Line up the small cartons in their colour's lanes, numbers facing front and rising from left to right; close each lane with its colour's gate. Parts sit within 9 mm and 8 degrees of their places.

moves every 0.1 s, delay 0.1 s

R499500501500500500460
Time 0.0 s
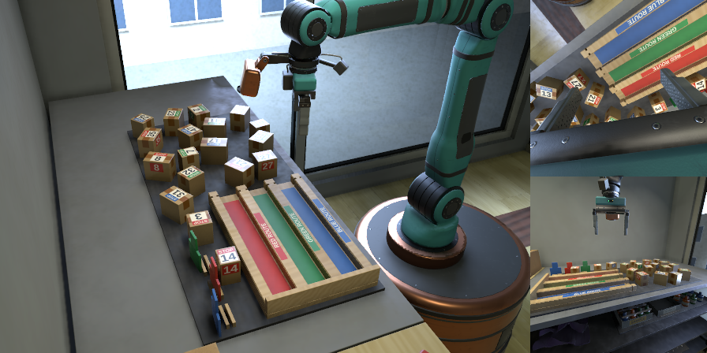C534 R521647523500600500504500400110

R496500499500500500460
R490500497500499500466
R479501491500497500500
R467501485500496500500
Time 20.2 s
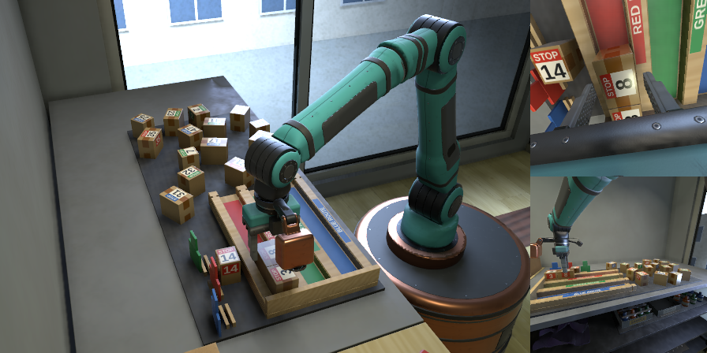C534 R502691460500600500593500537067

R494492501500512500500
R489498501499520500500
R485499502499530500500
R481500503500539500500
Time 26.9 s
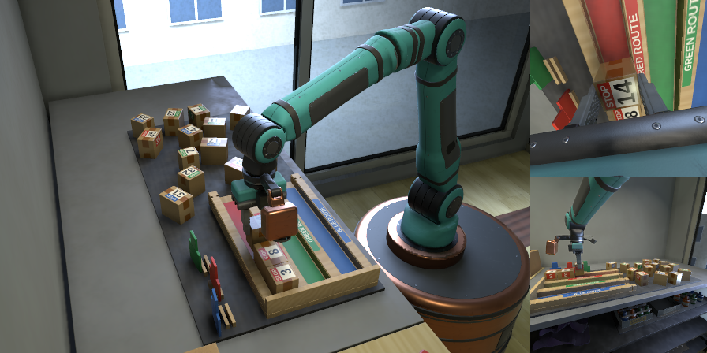C534 R496691477500600500593500536050

R500499501500500500497
R500499501500500500497
R500499501500500500497
R500500501500500500497
R500500501500500500497
R500500501500500500497
R500499501500500500497
R500499501500500500497
R500499501500500500497
R501502500
R501506499
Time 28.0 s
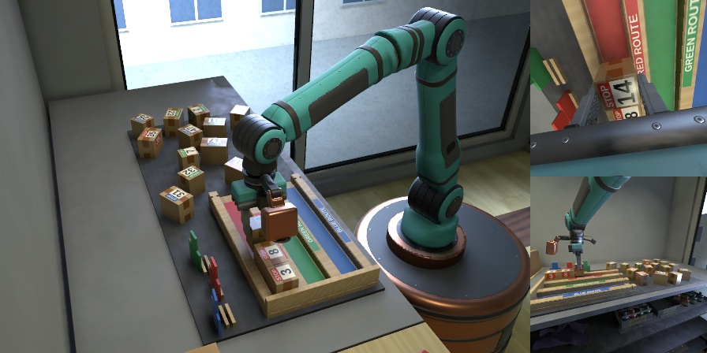C534 R496691477500600500593500536050

R501512498
R501518497
R501520497
R501516497
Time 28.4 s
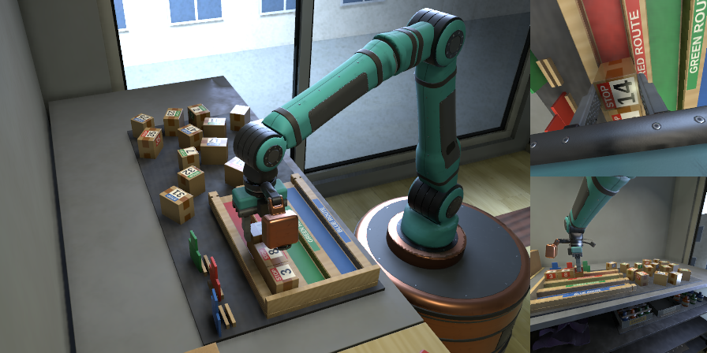C534 R497697475500600500593499536050

R501509498
hold
R500500501
hold
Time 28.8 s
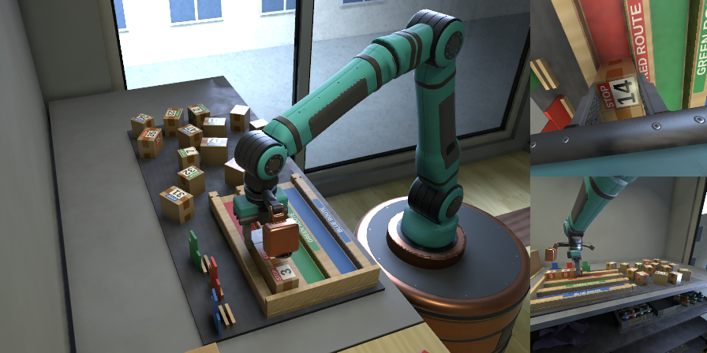C534 R497699475500600500593500536050

hold
R500500501500500500517
hold
hold
hold
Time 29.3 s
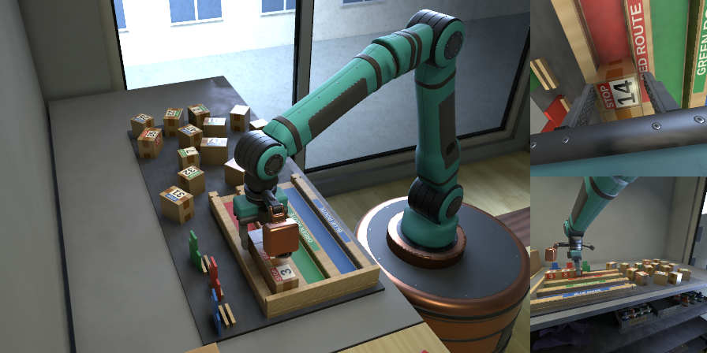C534 R497699475500600500593500536067

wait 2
R500495501
R500488501
R500480501
R500473501
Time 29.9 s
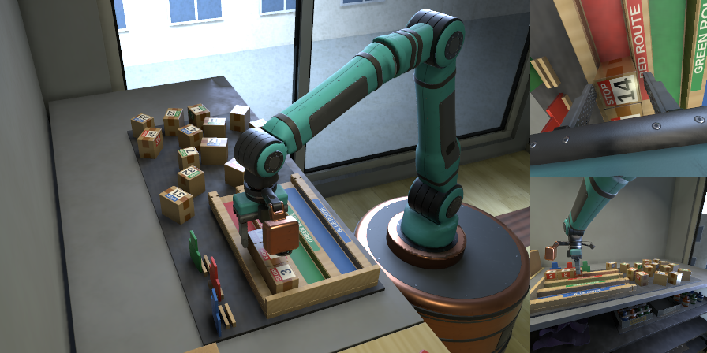C534 R497696475500600500593500536067

R499475505
R498484512500498500500
R495494525500495500500
R492499540500492500500
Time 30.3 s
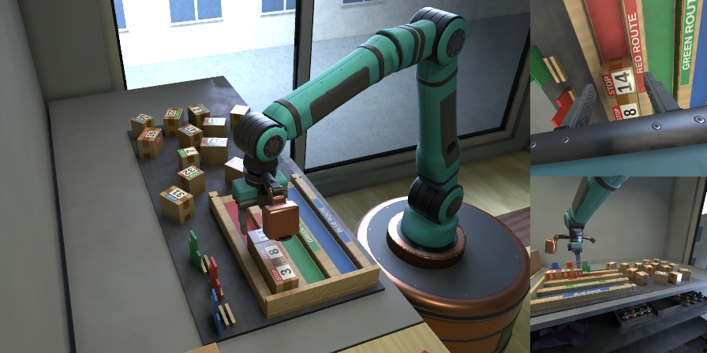C534 R496689479500600500592500538067

R489500556500489500500
R487500568500486500500
R486500576500485500500
R485499579500485500500
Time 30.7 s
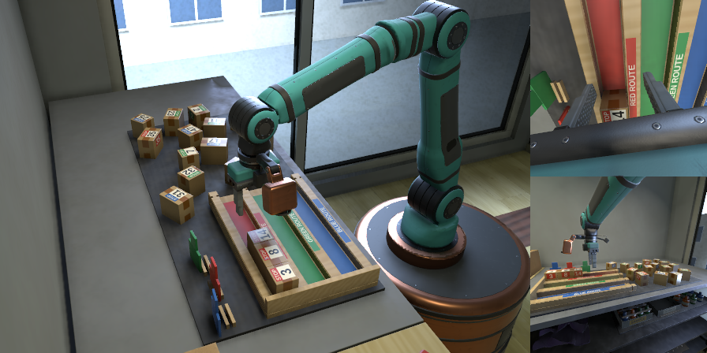C534 R492689501500600500585500553067

R485500580500485500500
R485500579500484501500
R485500578501484501500
R485500576501485500500
